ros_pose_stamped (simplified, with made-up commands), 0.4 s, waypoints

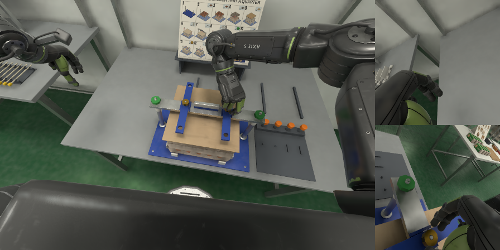R 451 -114 965, 0 0 -100, -81 -58 0, 32, tips 15 23 124, 24 69 125, 6 70 125, -10 41 63, -21 39 57. L 456 438 1054, 0 0 -100, -94 -34 0, 51, tips 15 -14 124, 24 -80 125, 6 -80 125, -10 -40 66, -21 -39 60. Base. Camera 91 10 1411, 50 5 -86, 10 -99 0
right_pose: {position: {x: 0.4507, y: -0.1137, z: 0.9651}, orientation: {x: -0.890, y: 0.456, z: -0.002, w: 0.002}}
right_gripper: {position: 0.0315}
right_thumb: {thumb_x: 0.0147, thumb_y: 0.0231, thumb_z: 0.1238}
right_index: {index_x: 0.0236, index_y: 0.0691, index_z: 0.1250}
right_middle: {middle_x: 0.0063, middle_y: 0.0701, middle_z: 0.1253}
right_ring: {ring_x: -0.0101, ring_y: 0.0405, ring_z: 0.0631}
right_little: {little_x: -0.0214, little_y: 0.0394, little_z: 0.0569}
left_pose: {position: {x: 0.4560, y: 0.4376, z: 1.0544}, orientation: {x: -0.819, y: 0.574, z: 0.000, w: 0.001}}
left_gripper: {position: 0.0511}
left_thumb: {thumb_x: 0.0154, thumb_y: -0.0137, thumb_z: 0.1241}
left_index: {index_x: 0.0239, index_y: -0.0801, index_z: 0.1255}
left_middle: {middle_x: 0.0059, middle_y: -0.0795, middle_z: 0.1253}
left_ring: {ring_x: -0.0101, ring_y: -0.0399, ring_z: 0.0660}
left_little: {little_x: -0.0214, little_y: -0.0392, little_z: 0.0597}
base: {forward: 0.0000, left: 0.0000, turn_left: 0.000}

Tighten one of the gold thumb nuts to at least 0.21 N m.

right_pose: {position: {x: 0.4511, y: -0.1147, z: 0.9674}, orientation: {x: -0.999, y: 0.034, z: -0.002, w: -0.001}}
right_gripper: {position: 0.0316}
right_thumb: {thumb_x: 0.0149, thumb_y: 0.0231, thumb_z: 0.1238}
right_index: {index_x: 0.0236, index_y: 0.0692, index_z: 0.1249}
right_middle: {middle_x: 0.0063, middle_y: 0.0698, middle_z: 0.1253}
right_ring: {ring_x: -0.0101, ring_y: 0.0406, ring_z: 0.0649}
right_little: {little_x: -0.0214, little_y: 0.0395, little_z: 0.0588}
left_pose: {position: {x: 0.4559, y: 0.4375, z: 1.0547}, orientation: {x: -0.819, y: 0.574, z: 0.000, w: 0.002}}
left_gripper: {position: 0.0510}
left_thumb: {thumb_x: 0.0153, thumb_y: -0.0139, thumb_z: 0.1241}
left_ring: {ring_x: -0.0102, ring_y: -0.0399, ring_z: 0.0661}
left_little: {little_x: -0.0216, little_y: -0.0388, little_z: 0.0589}
base: {forward: 0.0000, left: -0.0002, turn_left: 0.000}
